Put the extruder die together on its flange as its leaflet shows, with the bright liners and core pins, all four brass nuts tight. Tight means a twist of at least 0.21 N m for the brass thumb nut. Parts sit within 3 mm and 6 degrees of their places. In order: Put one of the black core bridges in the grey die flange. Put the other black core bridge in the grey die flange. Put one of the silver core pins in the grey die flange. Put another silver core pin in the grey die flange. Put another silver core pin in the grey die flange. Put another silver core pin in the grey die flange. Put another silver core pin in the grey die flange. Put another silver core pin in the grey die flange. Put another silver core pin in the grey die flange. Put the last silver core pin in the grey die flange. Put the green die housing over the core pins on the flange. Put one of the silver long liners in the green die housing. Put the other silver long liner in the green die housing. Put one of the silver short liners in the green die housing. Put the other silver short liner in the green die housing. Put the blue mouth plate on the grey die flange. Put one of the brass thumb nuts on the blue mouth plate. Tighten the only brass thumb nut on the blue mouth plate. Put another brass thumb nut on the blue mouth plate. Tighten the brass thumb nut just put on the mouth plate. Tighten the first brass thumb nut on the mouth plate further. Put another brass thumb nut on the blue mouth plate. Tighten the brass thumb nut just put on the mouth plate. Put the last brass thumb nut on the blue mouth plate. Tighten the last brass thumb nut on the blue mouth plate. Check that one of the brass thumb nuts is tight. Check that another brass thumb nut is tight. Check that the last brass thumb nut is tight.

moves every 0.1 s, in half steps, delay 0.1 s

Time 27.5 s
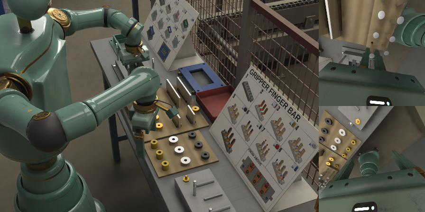C537 R488710476500600500474500403110e434657427 L472738606500600500406500467015e439700669

R498500501 L490458577
L485482592
L485494598
L486506596
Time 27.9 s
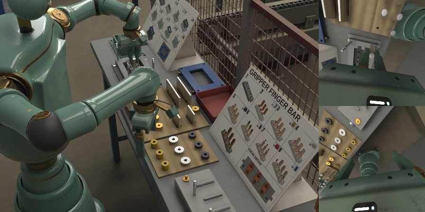C537 R488710476500600500474500403110e434657427 L470731622500600499406500467015e428690677

L489514586
L492526557
L498532527
L499524509
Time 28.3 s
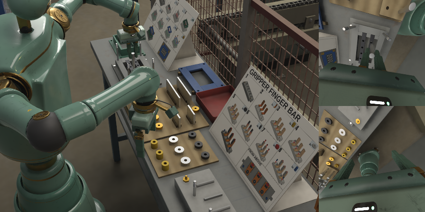C537 R488710476500600500474500403110e434657427 L468735638500600500406500467015e412678683

L499510503
hold
L497500499
L499500498
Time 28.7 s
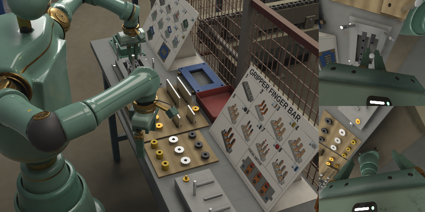C537 R488710476500600500474500403110e434657427 L468738638500600500406500467015e411678683

hold
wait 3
L500500500
L501504497
L501506497
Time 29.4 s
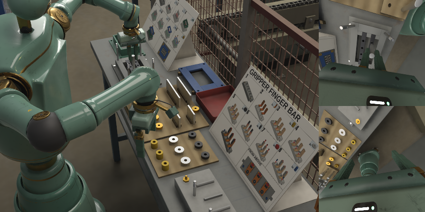C537 R488710476500600500474500403110e434657427 L468738638500600500406500467015e411678683

L501508497
L499510498
L500510500
L498510501
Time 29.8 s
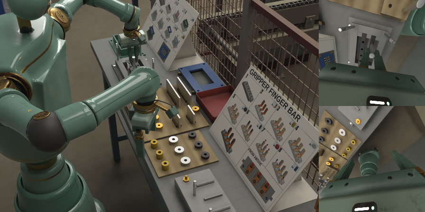C537 R488710476500600500474500403110e434657427 L468740638500600500406500467015e412679683

L498510501
L500510500
L500510500
L500510500
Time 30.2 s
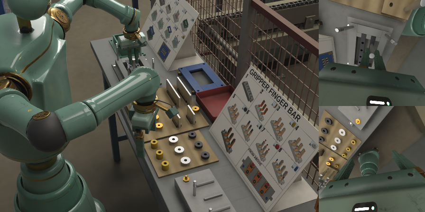C537 R488710476500600500474500403110e434657427 L468742638500600500406500467015e412680683

L500510500
hold
L497502499
hold
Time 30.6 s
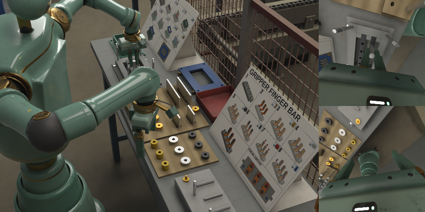C537 R488710476500600500474500403110e434657427 L468744638500600500406500467015e413680683

hold
L500498500500500500500
hold
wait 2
L498500501500500500514
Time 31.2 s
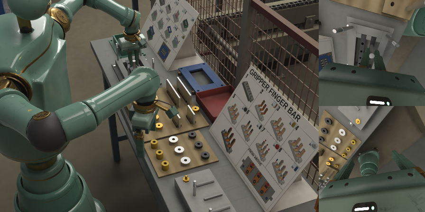C537 R488710476500600500474500403110e434657427 L468744638500600500406500467015e413680683

L500500500500500500506
hold
hold
hold
L497490499
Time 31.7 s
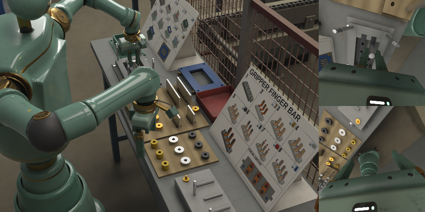C537 R488710476500600500474500403110e434657427 L469744638500600500406500467021e413680683

L497474499
L496452491
L494434474500500500509
L488438449
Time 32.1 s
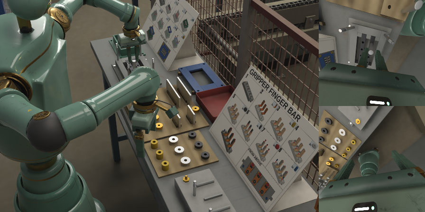C537 R488710476500600500474500403110e434657427 L468737636500600500406500466021e412679683

L484460422
L481482404
L479494397
L480508400
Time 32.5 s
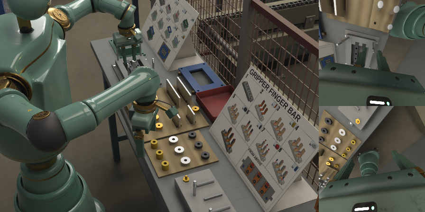C537 R488710476500600500474500403110e434657427 L465729619501600500406501466030e423687680

L481524404
L487534428
L491540461
L495534487
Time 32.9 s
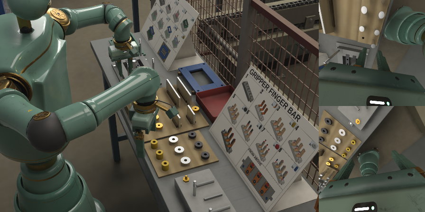C537 R488710476500600500474500403110e434657428 L462735602500600501406501467030e440696669

L497518499
hold
L500500500
hold
